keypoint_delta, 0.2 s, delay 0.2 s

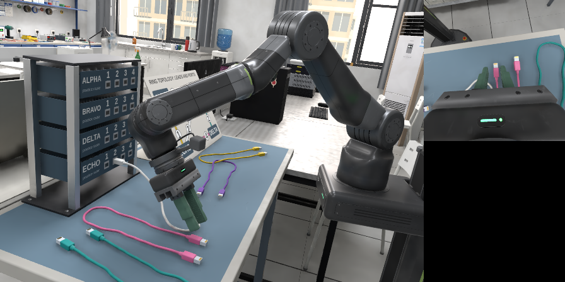R 8 367 626, 52 82 -23, -39 0 -92, 27. Camera 414, 3 29 96, 99 -11 0

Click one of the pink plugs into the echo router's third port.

R497509499499499499499499499
